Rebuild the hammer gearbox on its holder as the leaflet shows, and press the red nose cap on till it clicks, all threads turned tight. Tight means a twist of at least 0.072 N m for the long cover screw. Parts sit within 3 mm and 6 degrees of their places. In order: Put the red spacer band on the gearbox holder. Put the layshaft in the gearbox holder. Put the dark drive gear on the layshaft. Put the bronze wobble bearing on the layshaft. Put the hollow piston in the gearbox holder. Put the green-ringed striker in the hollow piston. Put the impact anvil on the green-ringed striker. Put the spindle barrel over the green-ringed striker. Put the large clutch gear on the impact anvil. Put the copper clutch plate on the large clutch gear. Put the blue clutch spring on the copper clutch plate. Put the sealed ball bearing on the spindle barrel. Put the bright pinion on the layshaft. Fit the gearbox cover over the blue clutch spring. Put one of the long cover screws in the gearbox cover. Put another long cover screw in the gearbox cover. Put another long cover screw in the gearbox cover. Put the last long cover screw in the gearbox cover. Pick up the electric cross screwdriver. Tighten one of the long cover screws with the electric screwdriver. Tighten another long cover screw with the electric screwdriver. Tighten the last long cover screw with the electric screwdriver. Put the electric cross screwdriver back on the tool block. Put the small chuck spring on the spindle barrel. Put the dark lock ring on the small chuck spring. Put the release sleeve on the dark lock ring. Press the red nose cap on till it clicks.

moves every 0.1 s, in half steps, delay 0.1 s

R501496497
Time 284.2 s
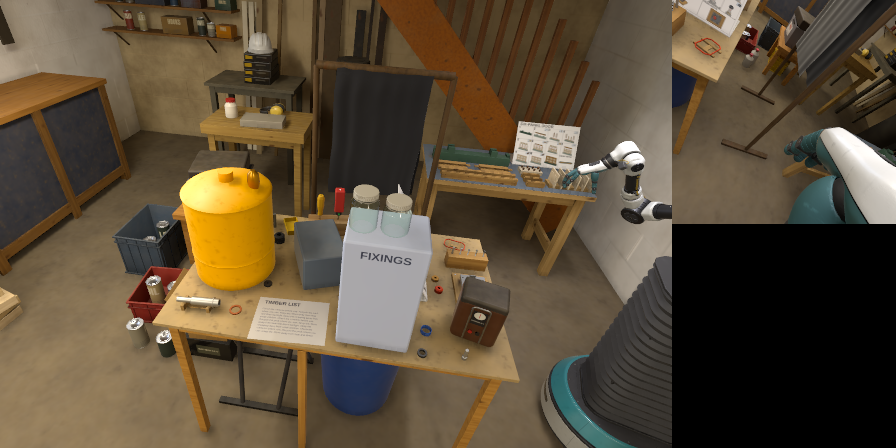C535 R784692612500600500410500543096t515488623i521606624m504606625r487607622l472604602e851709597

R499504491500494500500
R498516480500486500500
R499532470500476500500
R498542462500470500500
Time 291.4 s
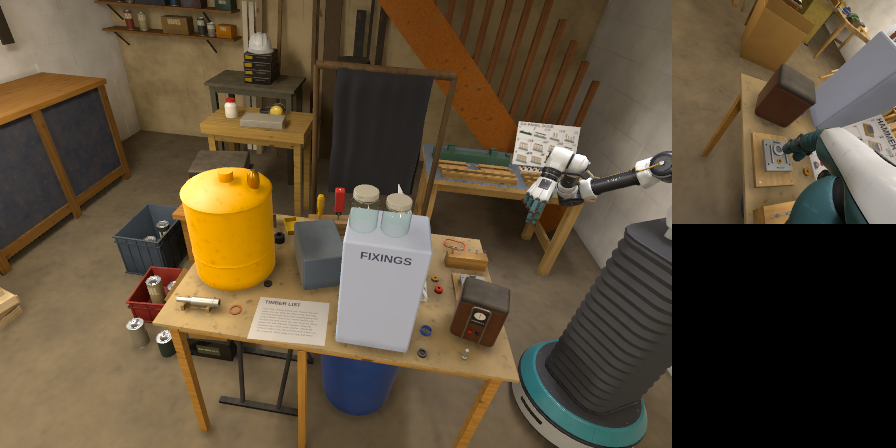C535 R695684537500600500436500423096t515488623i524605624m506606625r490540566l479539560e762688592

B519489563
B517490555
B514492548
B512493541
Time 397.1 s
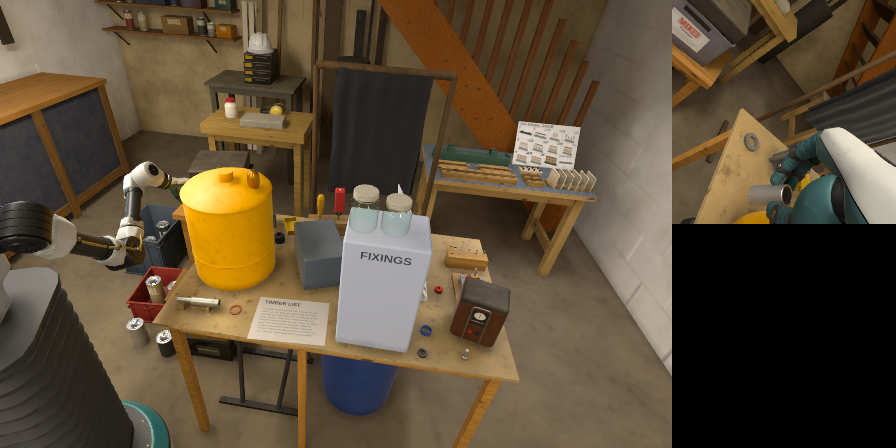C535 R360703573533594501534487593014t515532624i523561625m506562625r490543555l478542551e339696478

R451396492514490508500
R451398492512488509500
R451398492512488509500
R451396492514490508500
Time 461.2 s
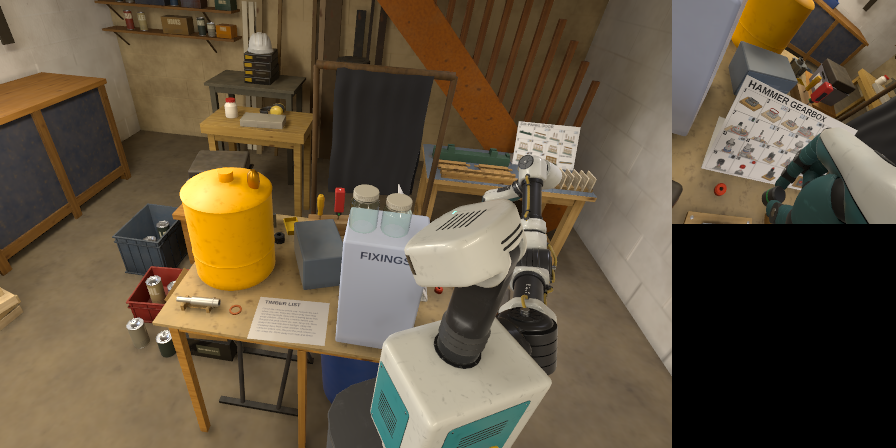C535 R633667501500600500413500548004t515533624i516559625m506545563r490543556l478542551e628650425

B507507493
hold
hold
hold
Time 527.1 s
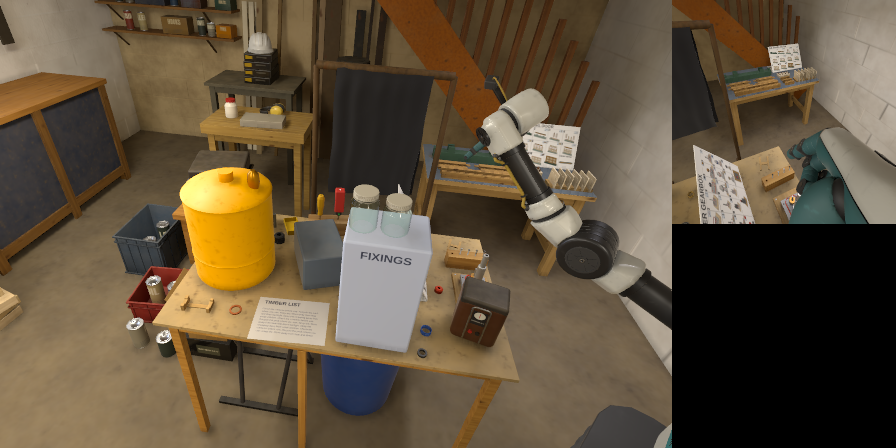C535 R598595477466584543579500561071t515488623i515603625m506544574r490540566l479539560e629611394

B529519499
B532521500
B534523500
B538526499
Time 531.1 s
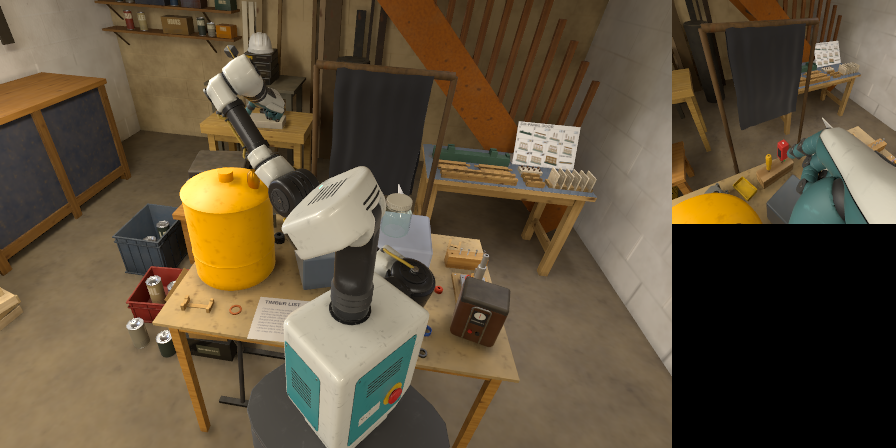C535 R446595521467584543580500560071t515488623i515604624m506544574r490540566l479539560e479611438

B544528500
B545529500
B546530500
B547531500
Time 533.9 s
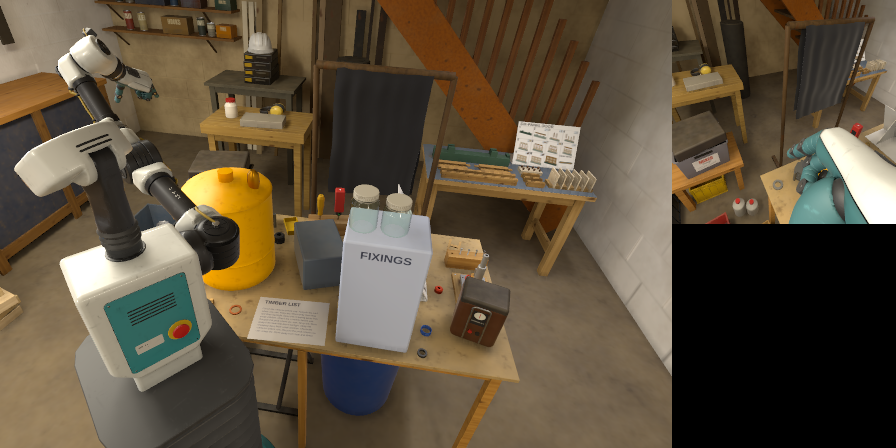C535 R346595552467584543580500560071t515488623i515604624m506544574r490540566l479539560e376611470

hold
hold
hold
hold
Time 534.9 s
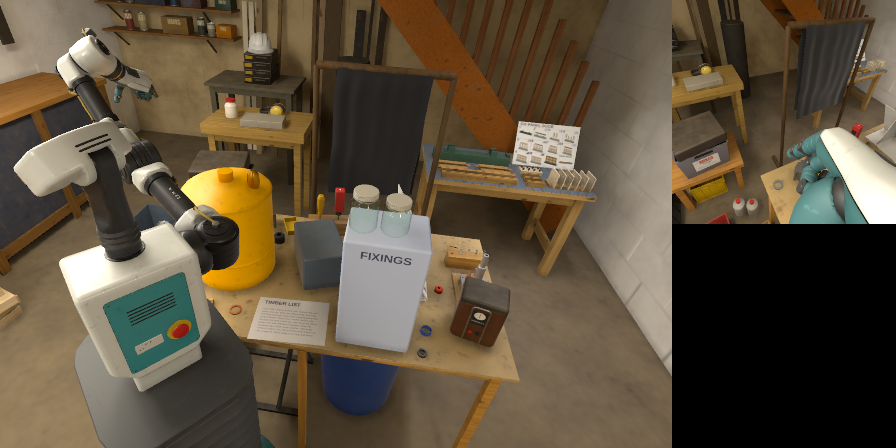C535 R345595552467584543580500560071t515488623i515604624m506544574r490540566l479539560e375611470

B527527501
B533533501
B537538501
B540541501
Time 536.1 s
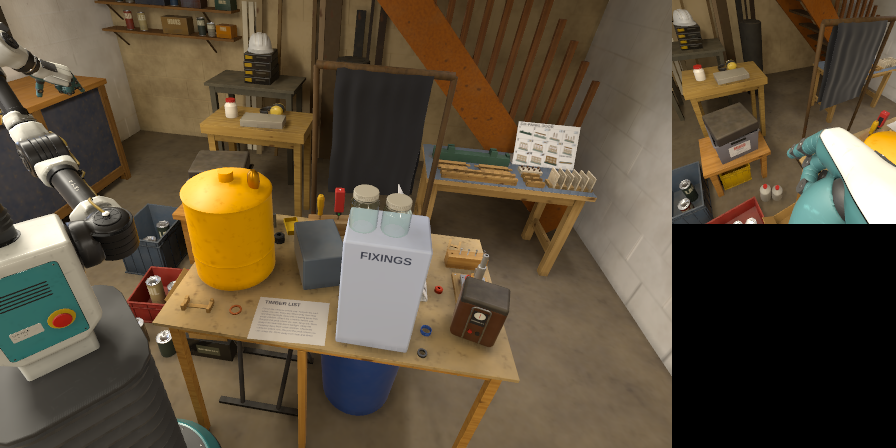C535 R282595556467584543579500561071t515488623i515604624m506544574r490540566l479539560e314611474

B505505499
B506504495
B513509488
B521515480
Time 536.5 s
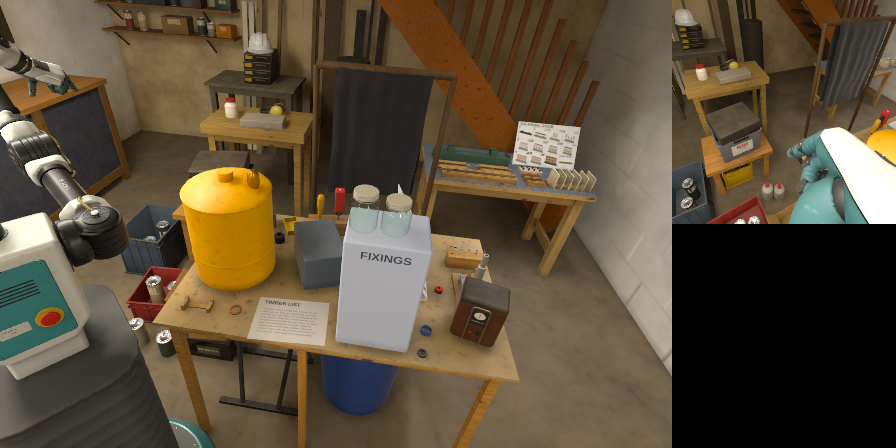C535 R280595557467584544580500560071t515488623i515604624m506544574r490540566l479539560e309612475

B529520473
B536524468
B540528464
B541529462
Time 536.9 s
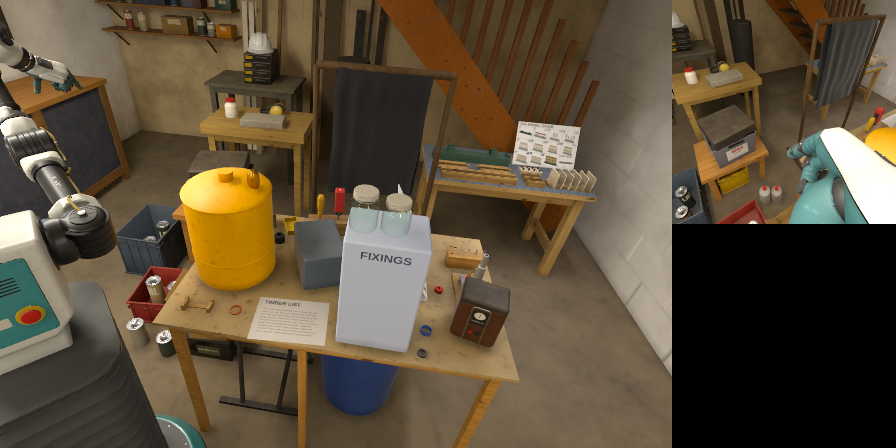C535 R278595564470584546584500554071t515488623i515604624m506544574r490540566l479539560e302611480

B542528462
B540526464
B536524467
B530520472
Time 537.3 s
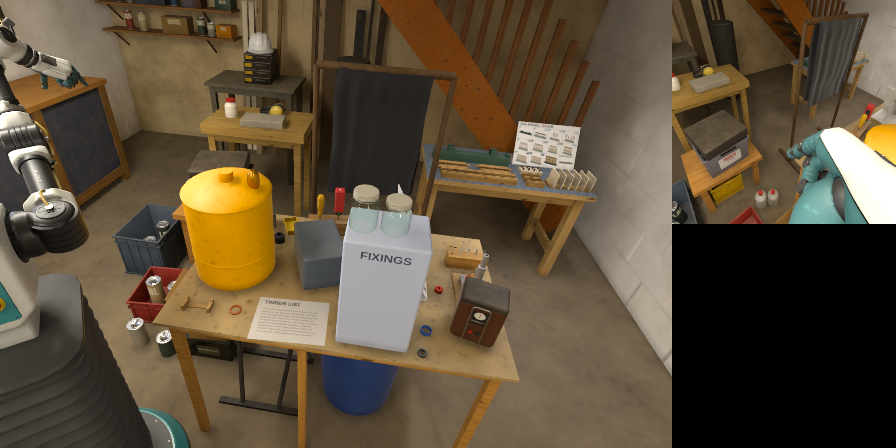C535 R277595577476584549590500544071t515488623i515604624m506544574r490540566l479539560e292611490

B524516478
B516511486
B507505494
B503502497
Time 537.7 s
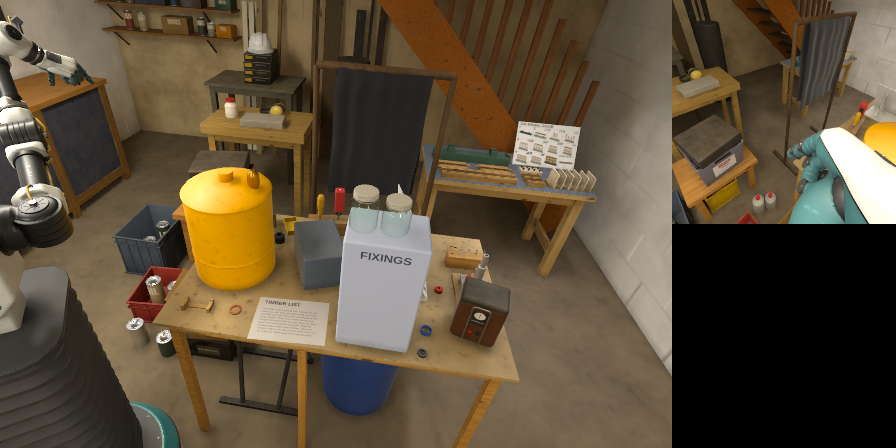C535 R277595584479584550592500538071t515488623i515604624m506544574r490540566l479539560e286611497

B506501495
B513502491
B519502486
B524503482
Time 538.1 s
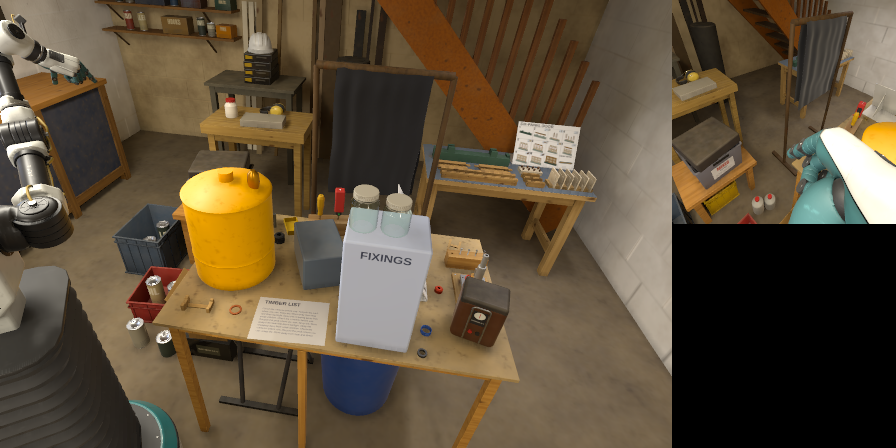C535 R280594585479583551593500537071t515488623i515604624m506544574r490540566l479539560e286611499

B529504479
B534505476
B537506473
B540506470
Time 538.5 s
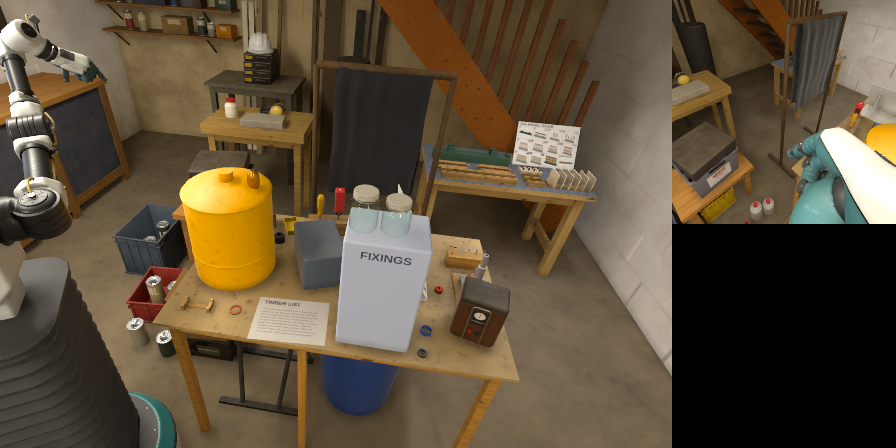C535 R283595598483584552595500531071t515488623i515604624m506544574r490540566l479539560e285611510

B542506469
B544506468
B545506467
B545506466
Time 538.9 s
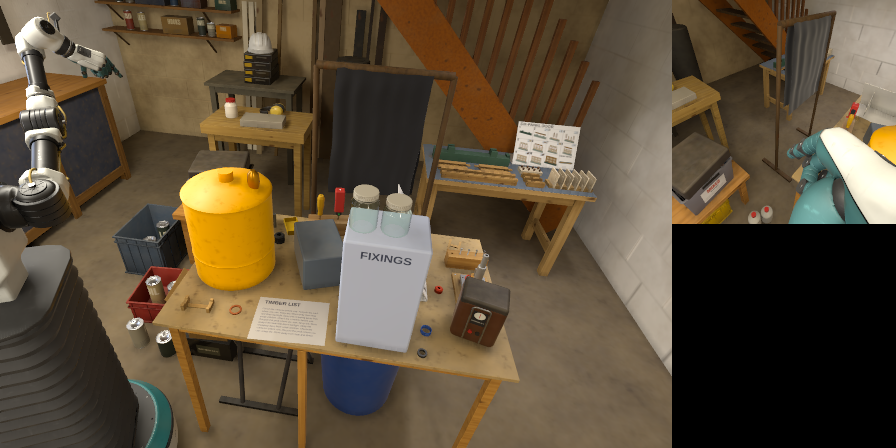C535 R290595613488584553598500522071t515488623i515604624m506544574r490540566l479539560e284611525

B545506467
B543505468
B541505470
B538505472
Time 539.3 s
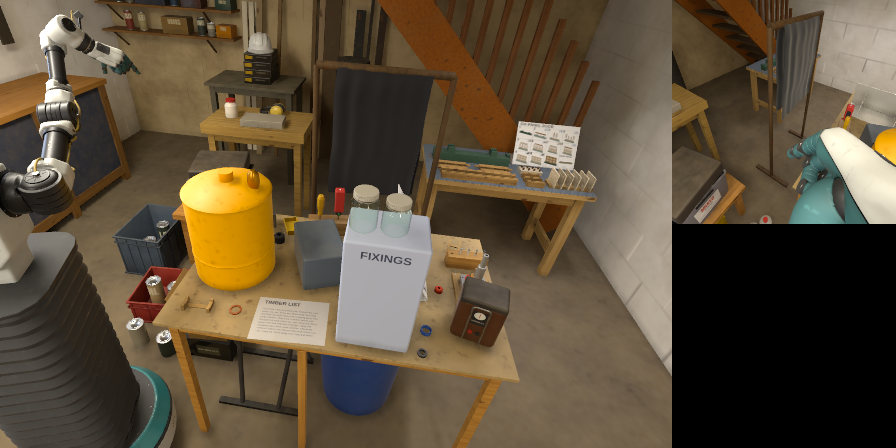C535 R300595629493584554599500512071t515488623i515604624m506544574r490540566l479539560e286611542

B535505475
B530505478
B526504481
B521503484
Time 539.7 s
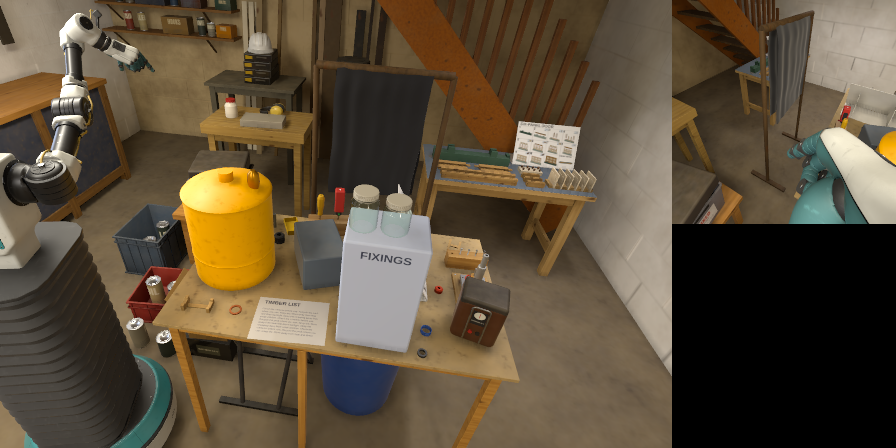C535 R309595640497584554600500504071t515488623i515604624m506544574r490540566l479539560e288611555

B515502489
B509501493
hold
hold
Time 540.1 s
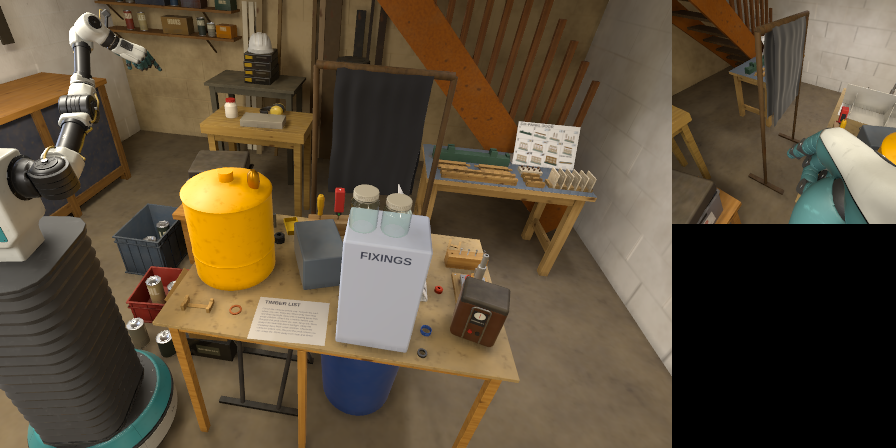C535 R314595646499584554600500501071t515488623i515604624m506544574r490540566l479539560e289611561

hold
hold
hold
hold
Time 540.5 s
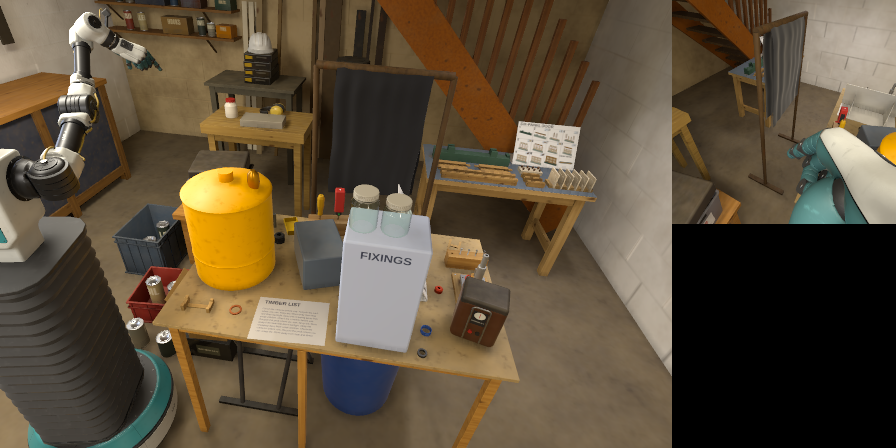C535 R314595644499584555600500501071t515488623i515604624m506544574r490540566l479539560e289611561

hold
hold
hold
hold
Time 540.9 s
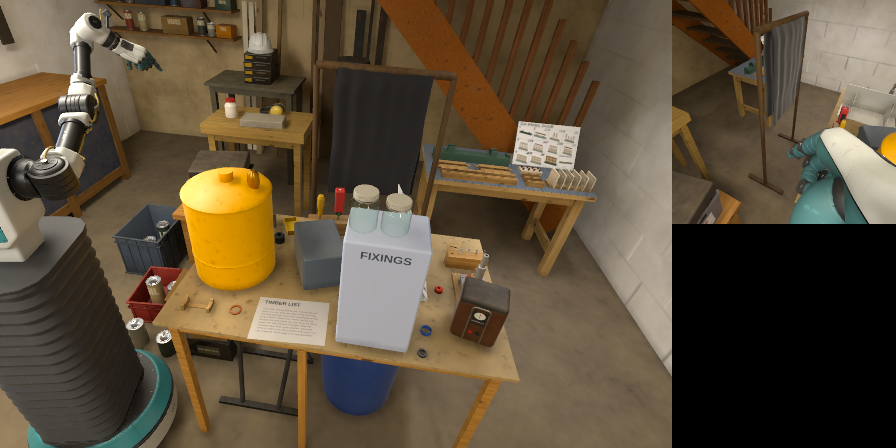C535 R314595645499584555600500501071t515488623i515604624m506544574r490540566l479539560e289611561

hold
hold
hold
R509520492t500514502i500492501
R522546487t500517500i499488501
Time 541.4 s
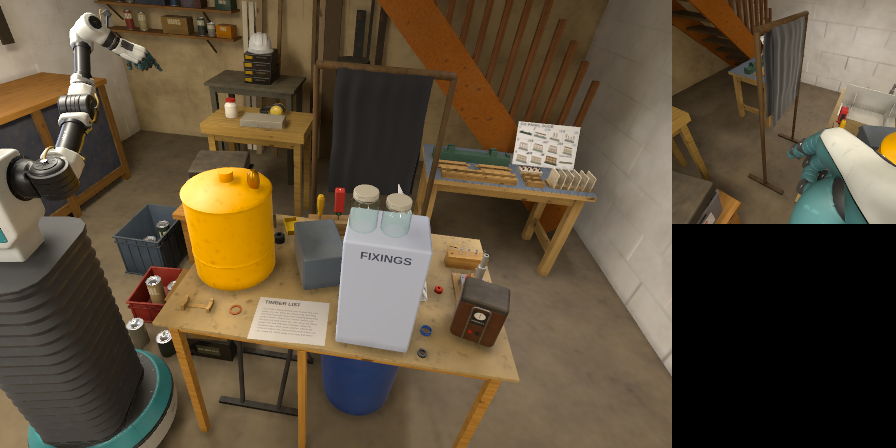C535 R314595645499584555600500501071t515488623i515604624m506544574r490540566l479539560e289611561

R537574485t500516496i500489500
R547586481t500511490i500494498
R549594478t500504494i500492489
R548596476t500503494i500495492
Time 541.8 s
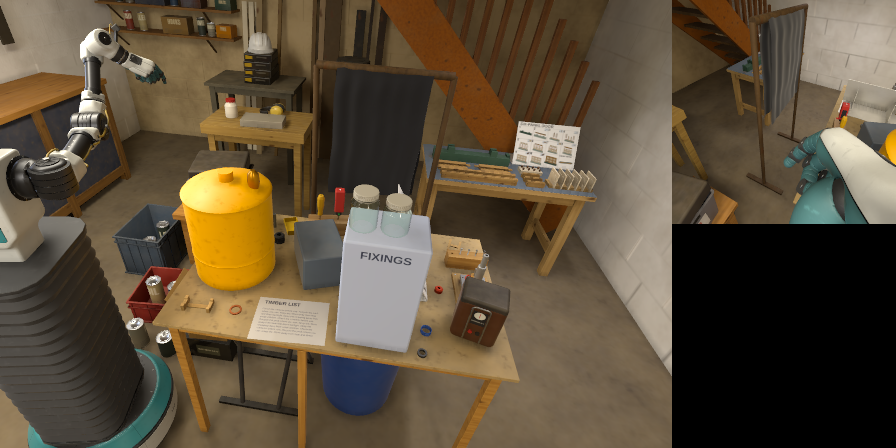C535 R321609643499584555600500501044t515508619i515590625m506544574r490540566l479539560e292630565

R548596476t500502496i500497492
R548594479t500504497i500499501
R548596479t498501499i500498497
R549596480t500500499
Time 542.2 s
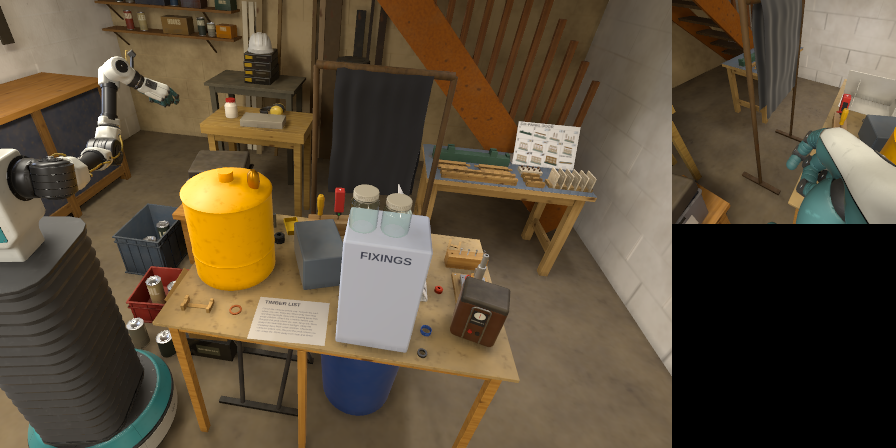C535 R332630638499584555600500501037t515512613i515584617m506544574r490540566l479539560e298653563

R550596479
R549596478
R549596478
R548594479
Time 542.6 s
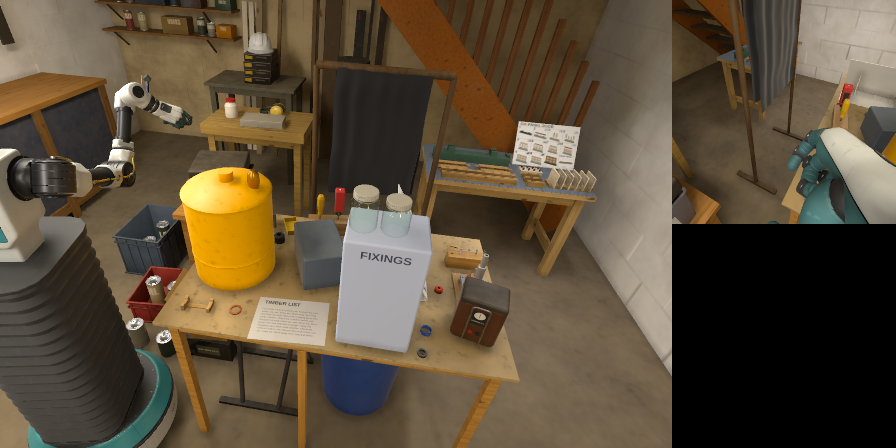C535 R343651635499584555600500501036t515512612i515582614m506544574r490540566l479539560e307672557

R548596479
R549594480
R550594479500498500500
R549594478
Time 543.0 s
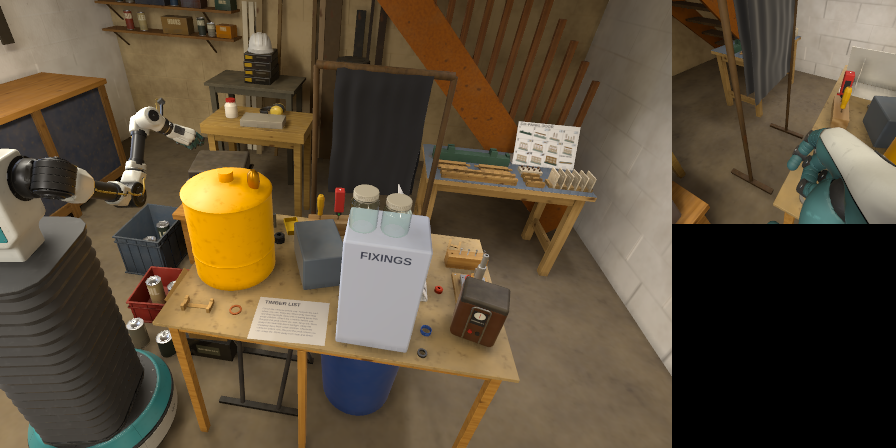C535 R354672631499584555600500501036t515512612i515582614m506544574r490540566l479539560e317686546

R548596479
R548596479
R549594480
R549594480
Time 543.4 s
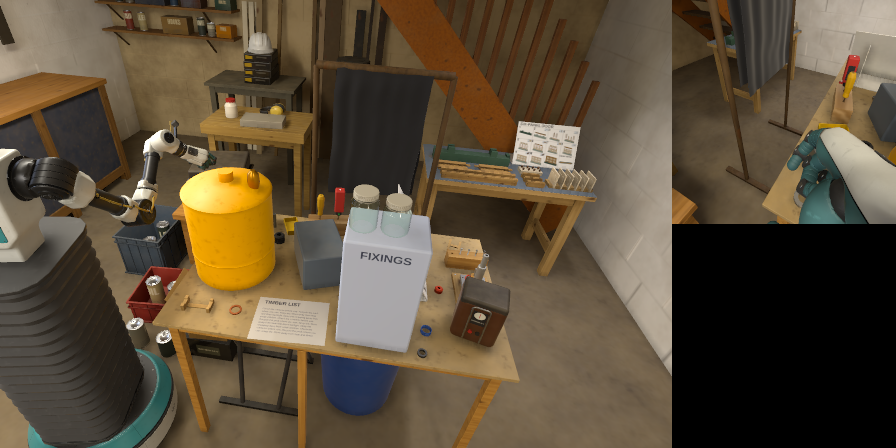C535 R364693627499584555600500502036t515512612i515582614m506544574r490540566l479539560e328696533

R549594478
R549596478
R549594478
R548596479
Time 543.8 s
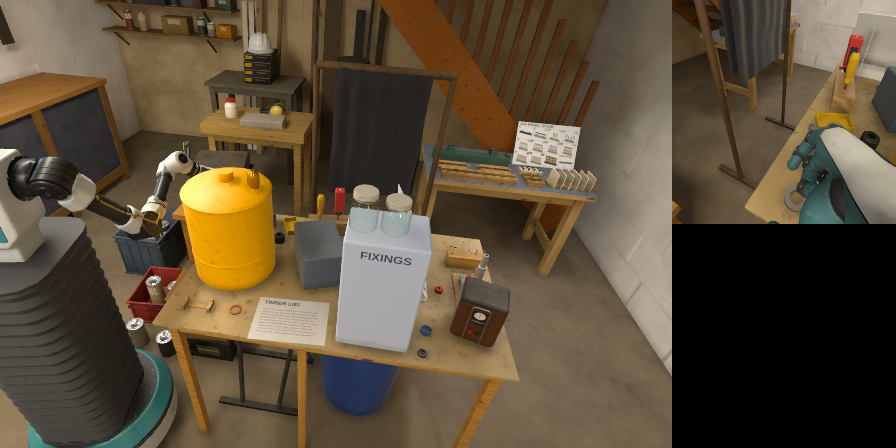C535 R375713623499584554600500502036t515512612i515582614m506544574r490540566l479539560e336701522

R549596480
R550594479
R550594479
R548592479
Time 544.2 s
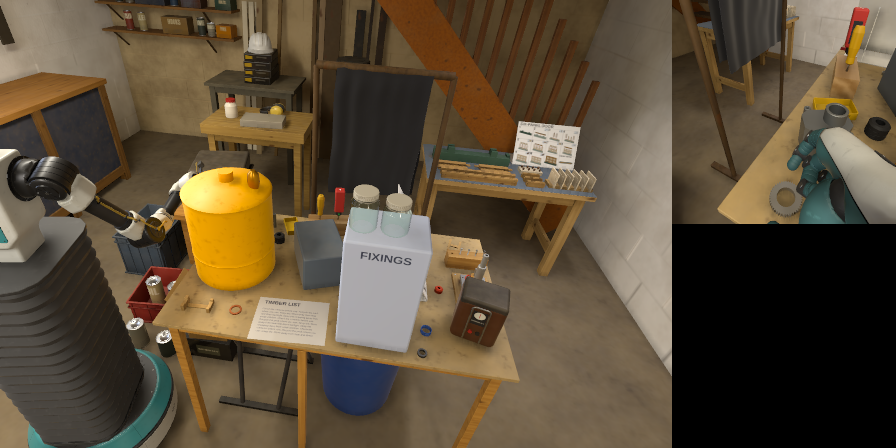C535 R386734620499584554600500502036t515512612i515582614m506544574r490540566l479539560e341703515

R538576482
R529556485
R515528494
hold
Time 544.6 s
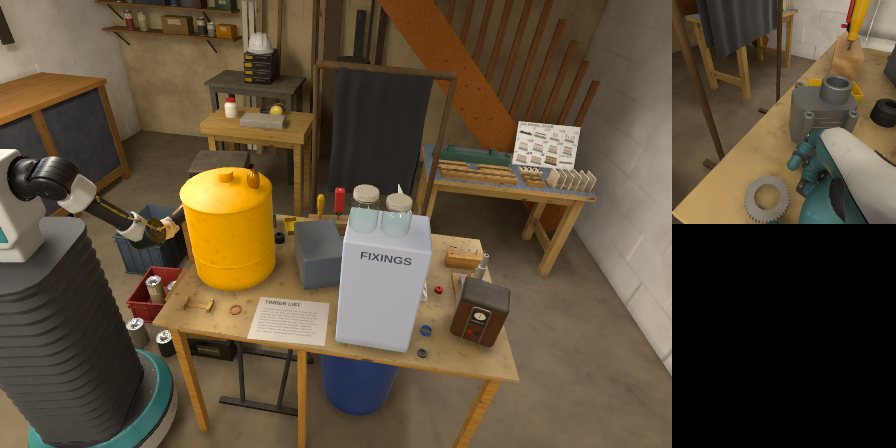C535 R395751616499584554600501502036t515512612i515582614m506544574r490540566l479539560e342702514

hold
hold
hold
hold
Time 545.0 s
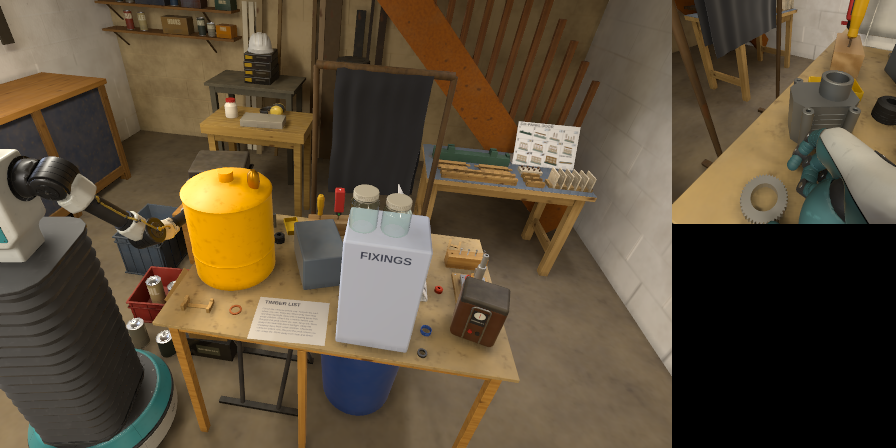C535 R396752616499584555600500502036t515512612i515582614m506544574r490540566l479539560e342702514

hold
R500496500
R501496502
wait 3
R495506508499500498500
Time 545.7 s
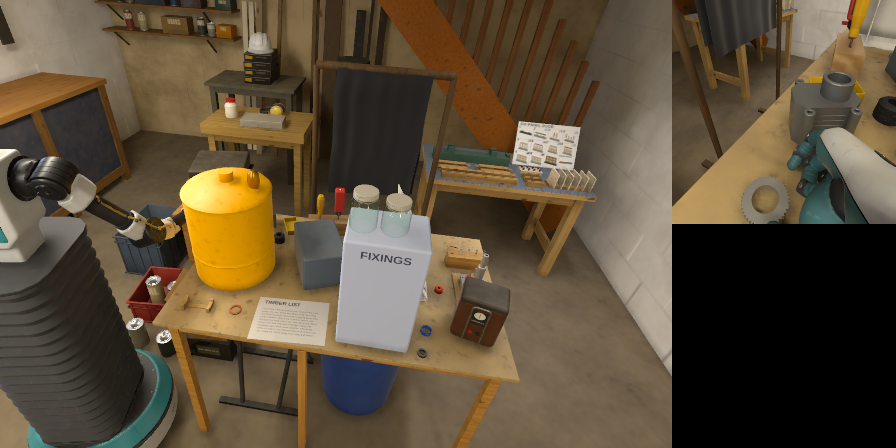C535 R396752616499584555600500502036t515512612i515582614m506544574r490540566l479539560e342702515

R493516516
R492522521
R496520516
R496512509
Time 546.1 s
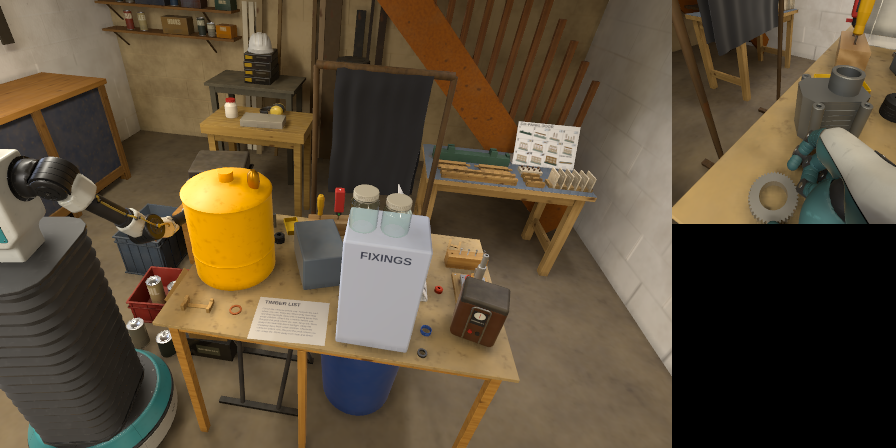C535 R395756619499584554600500502036t515512612i515582614m506544574r490540566l479539560e339701520

hold
hold
hold
hold
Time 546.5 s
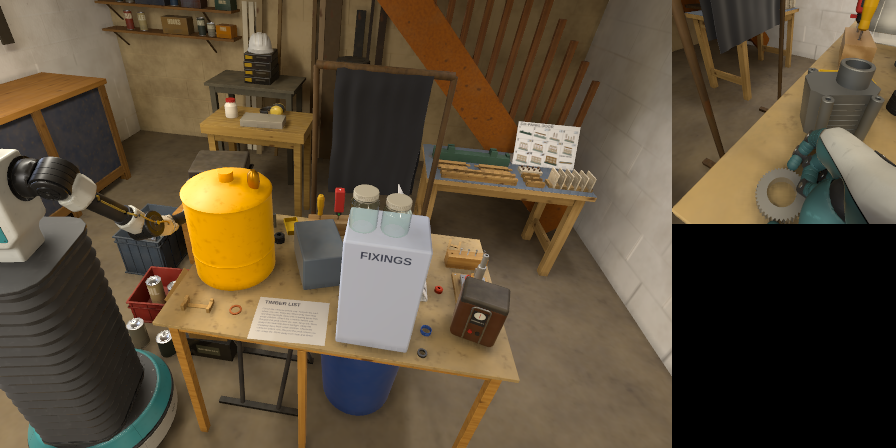C535 R395758621499584554600500502036t515512612i515582614m506544574r490540566l479539560e338700522

R499498498t501504495i501496494
R498500501t501505495
R499502503i501496495
R499500503t500503499i500496499
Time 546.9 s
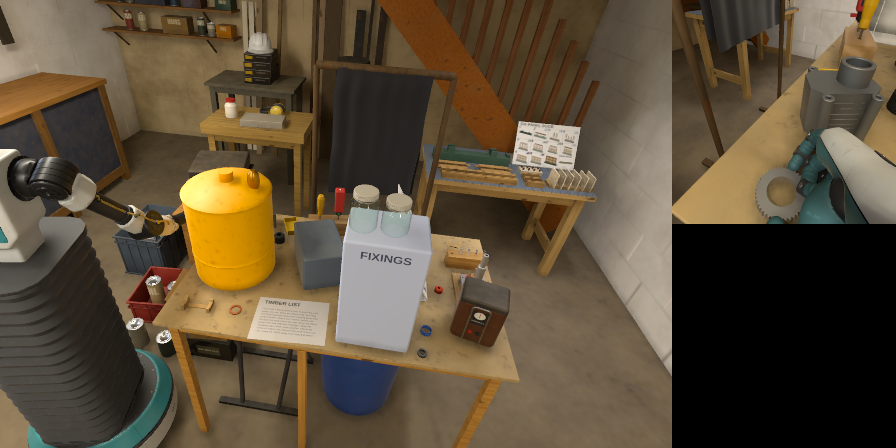C535 R395759621499584554600500502030t516516608i516578608m506544574r490540566l479539560e338700523

Ri500498500
R497498499t500505500i500495500m500500497r500500497l500501498
Rt500508499i501493499l501500497
Rm500500497r500500497l501501497
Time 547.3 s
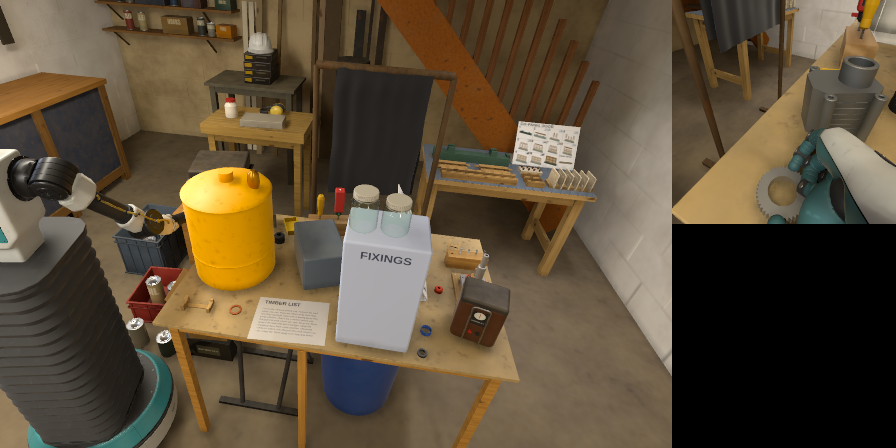C535 R395759621499584554600500502029t516517608i516577608m506544573r490540564l478539558e337699524

Rt501508498i501492497m500500497r500500497l501501497
R497496499t501509497i501491497m500500497r500500497
R499488498m501500497r500500497l500500498
R499478498m501500497r500500497l500500498
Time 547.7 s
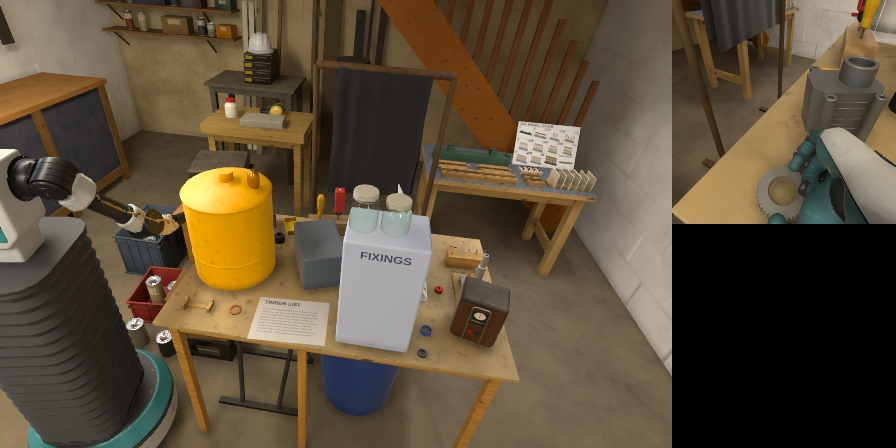C535 R395759621499584554600500502028t516518607i516577607m506544569r490540561l479540555e337699524

R499470498
R499470498t500508498m500500497r500501498l500501498
R498478497
Rm500500497r500501498l500501498
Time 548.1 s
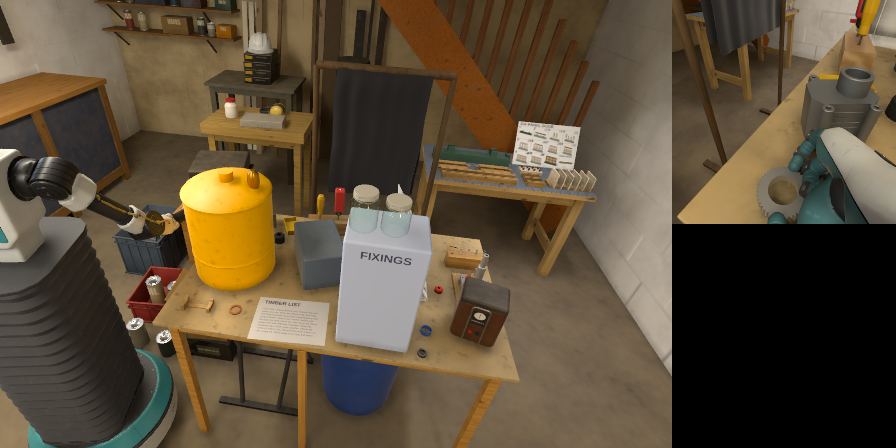C535 R395755621499584554600500502027t517518607i516577608m507544565r490541558l479541552e338700522

hold
hold
R481480492498492497500m500501499r499502499
R462466483494482494500
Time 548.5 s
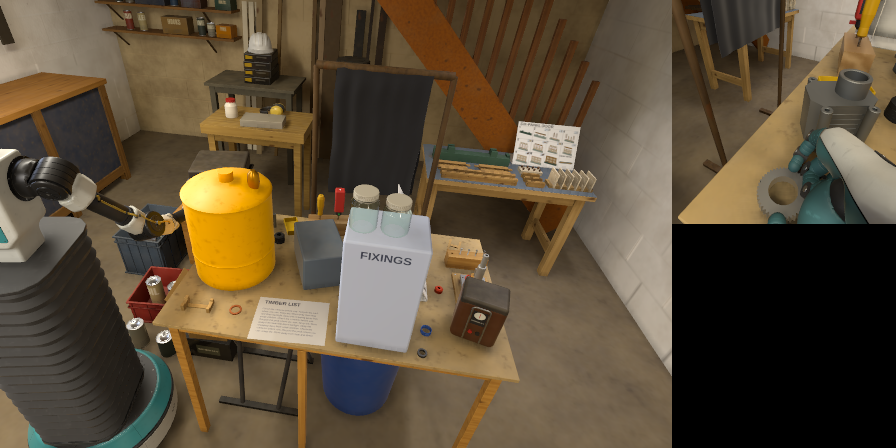C535 R395754621499584554600500502027t516518607i516577608m507544563r490541556l478541551e339700521

R443450475489474493500
R431442471485468490500
R423436469485464490500
R422436470485464490500
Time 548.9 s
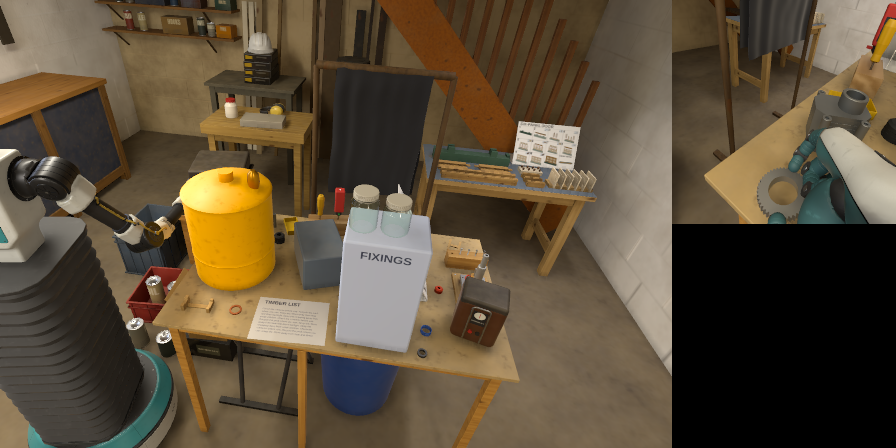C535 R383744616495589546597494522028t516518607i516577608m507545562r490543556l478542551e340704511

R423436472485464490500
R424438471484464489500
R424438471484464489500
R423436472483464491500
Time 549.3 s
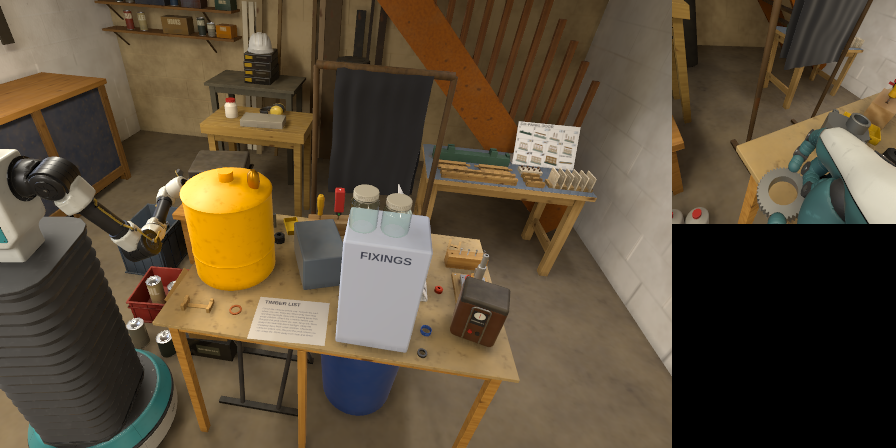C535 R367732609492593535588490546028t516518607i516577608m507545562r490543556l478542551e341707502

R422436470483464491500
R420436471485464490500
R420438471485464490500
R421438473483464491500
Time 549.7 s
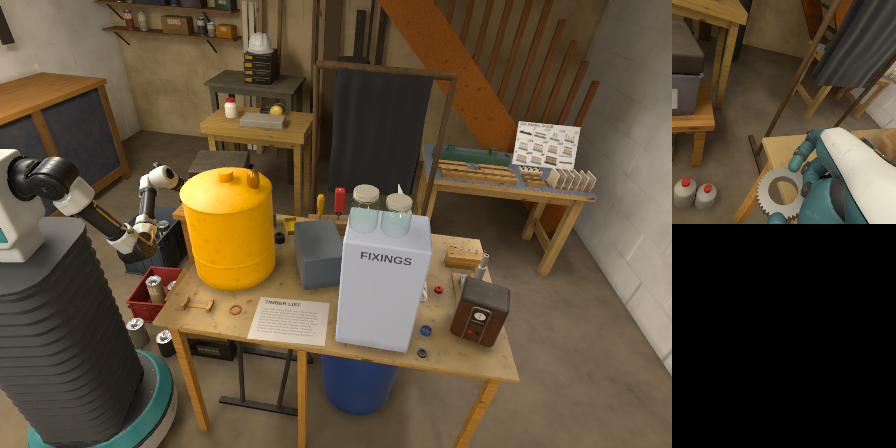C535 R351720602492597522573491568028t516518607i516577608m507545562r490543556l478542551e337709501

R422438470482464490500
R423436472484464489500
R420436471484464489500
R421438473485466490500
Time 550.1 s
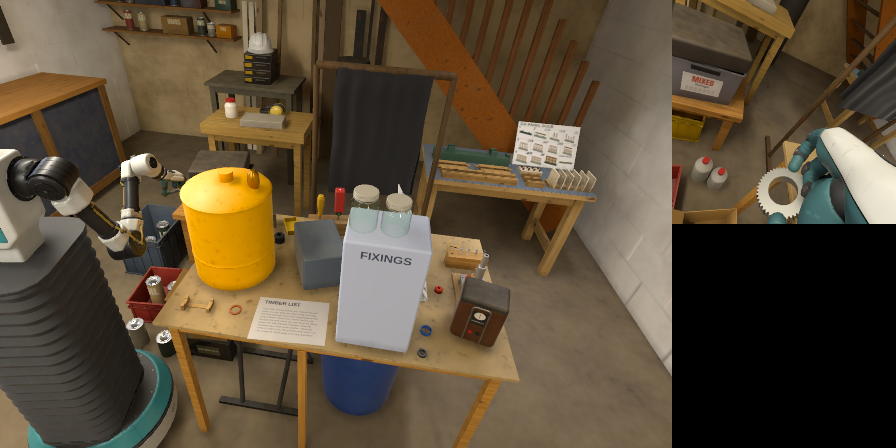C535 R336708596496599510553494585028t516518607i516577608m507545562r490543556l478542551e325711507

R433448477486472492500
R450460483490478494500
R472476489493488497500
hold
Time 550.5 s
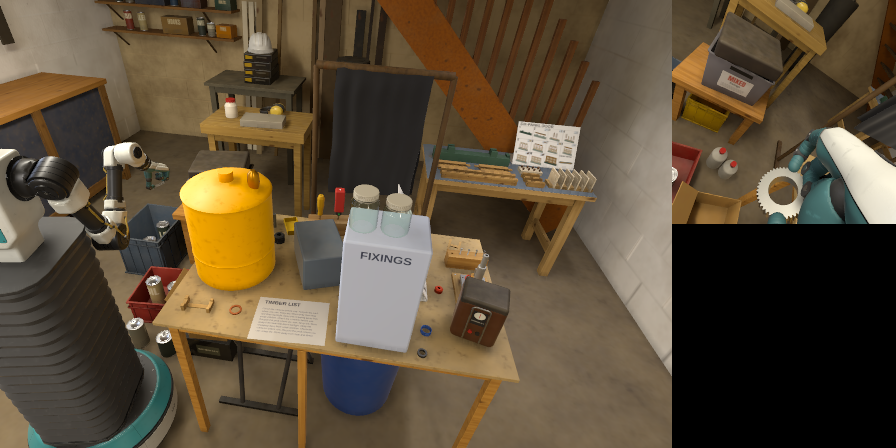C535 R324699591500600501536499593028t516518607i516577608m507545562r490543556l478542551e308710516

hold
hold
R496496500
B498500503
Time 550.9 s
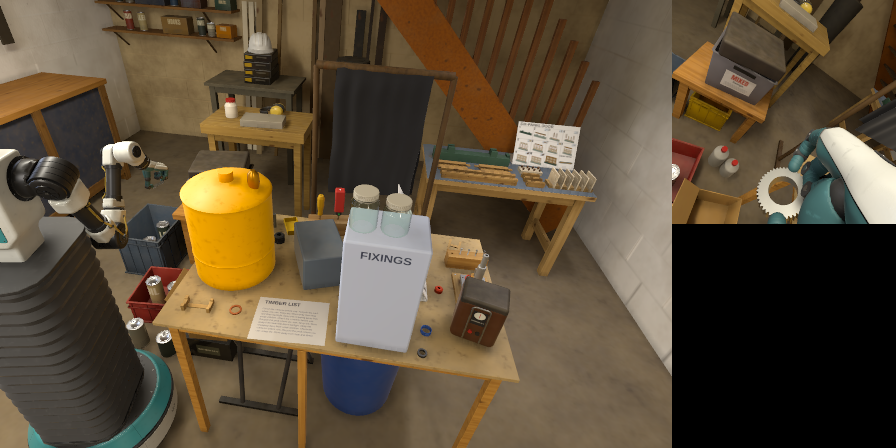C535 R324698591500600500536500593028t516518607i516577608m507545562r490543556l478542551e307709517

B493500510
R498496497 B486500521
B478501532
B470501543
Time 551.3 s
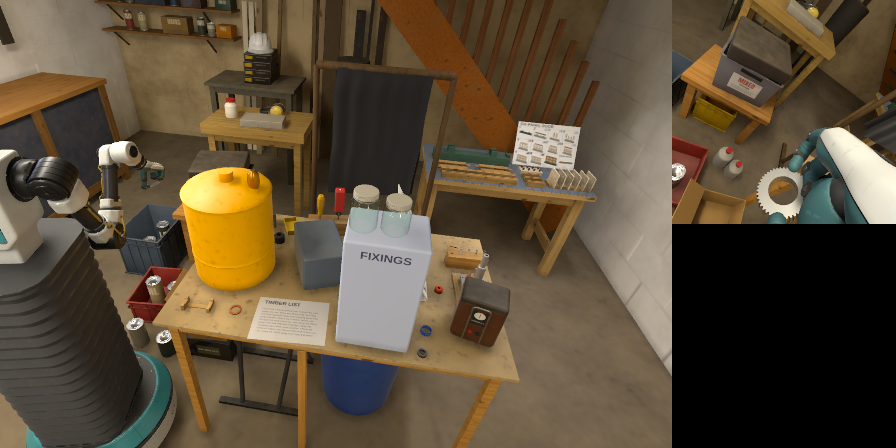C535 R319699590500600500532500595028t516518607i516577608m507545562r490543556l478542551e305709516

B464500553
B459499561
B453499568
B450499573
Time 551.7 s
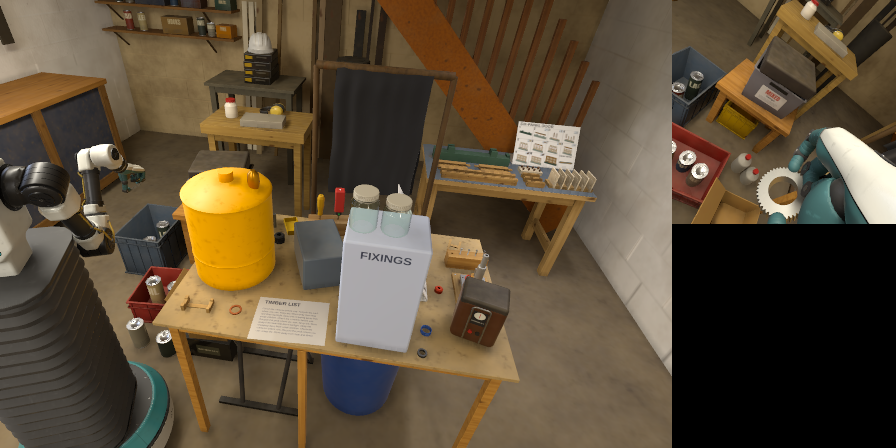C535 R301698581500600500516500599028t516518607i516577608m507545562r490543556l478542551e300710507

B448499577
B446498579
B447498578
Rt499508498i502490497 B447498578
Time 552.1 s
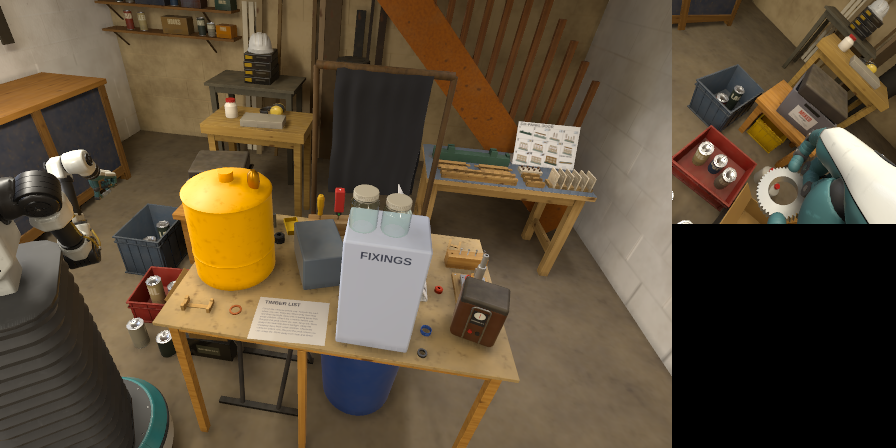C535 R279698565500600500493500600028t516518607i516577608m507545562r490543556l478542551e296709493

B449499575
B452499571
B457499564
B462500556
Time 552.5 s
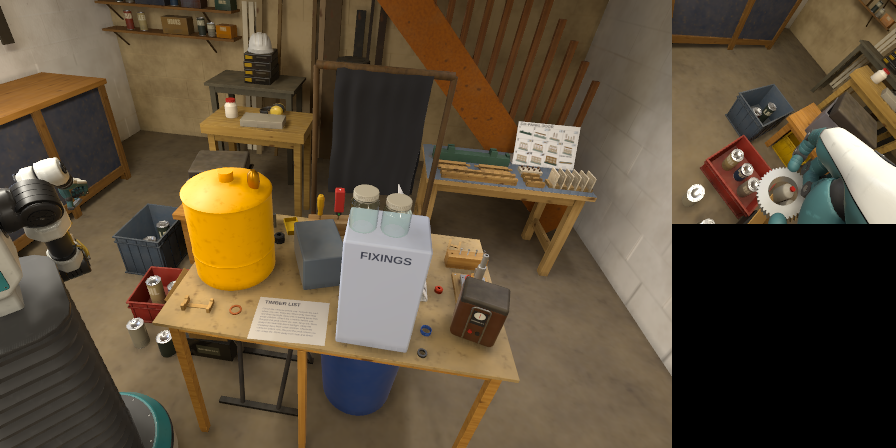C535 R263698546500600500471500596028t516518607i517577608m507545562r490543556l478542551e294709479

B469500546
B475500537
B483500526
B490500514
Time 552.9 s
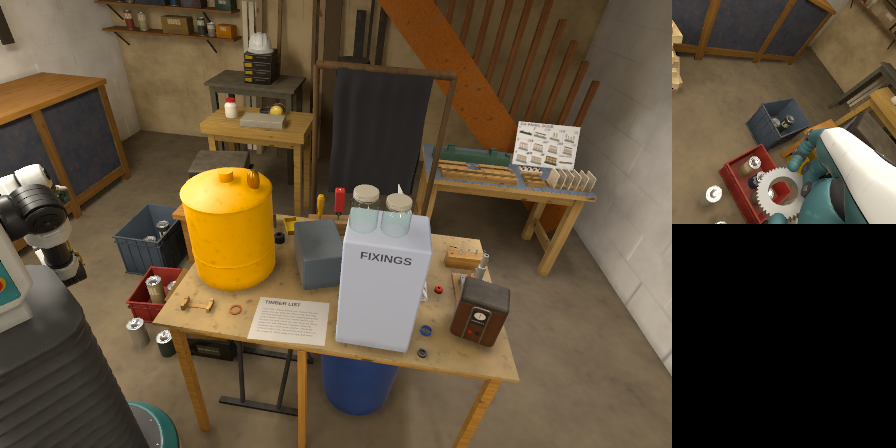C535 R255698532500600500459499591028t516518607i517577608m507545562r490543556l478542551e295709469

B495500507
B492500512
B483498526
B473496541
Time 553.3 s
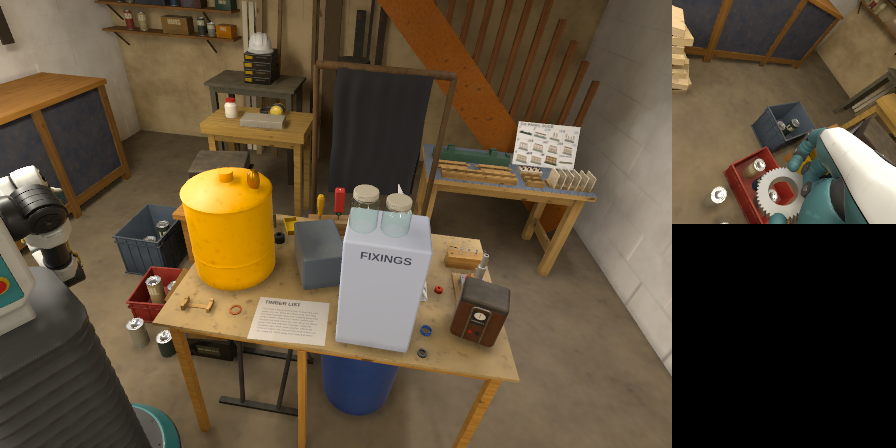C535 R252699530500600500455500589028t516518607i517577608m507545562r490543556l478542551e295709467

B465495553
B458494563
B454493569
B452492573
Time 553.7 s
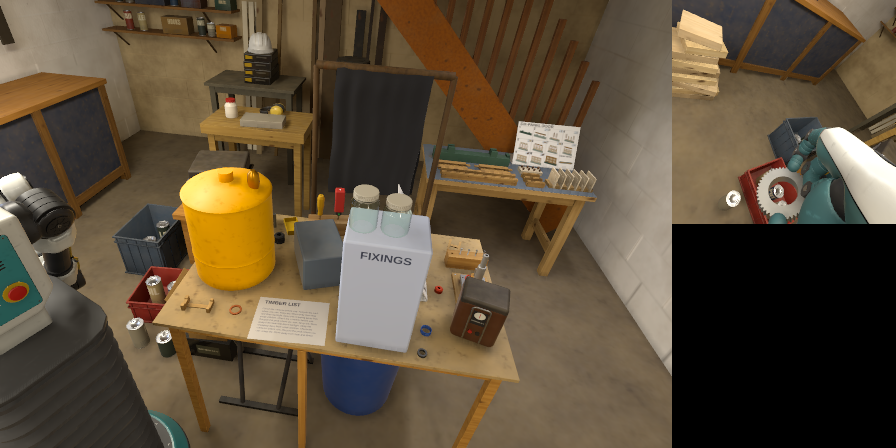C535 R247698512500600500441500581028t516518607i517577608m507545562r490543556l478542551e299710459

B452492574
B454492570
B458493564
B464494555
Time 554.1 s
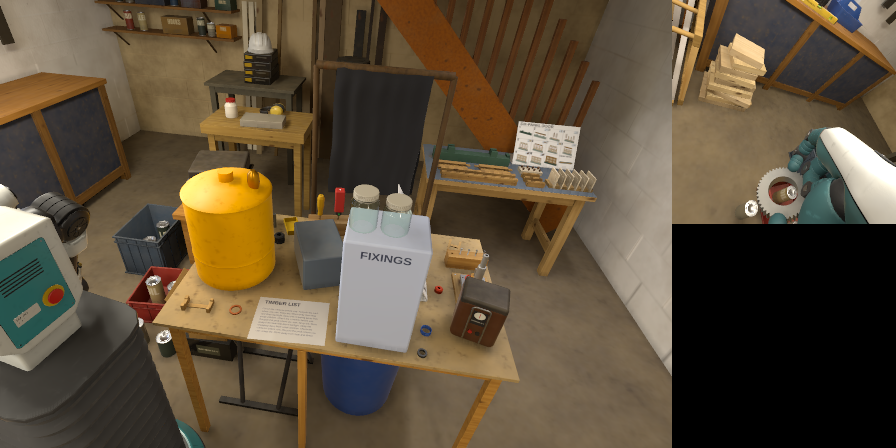C535 R244698491500600500425500566028t516518607i517577608m507545562r490543556l478542551e306709450

B472496542
B481498528
B491499514
hold
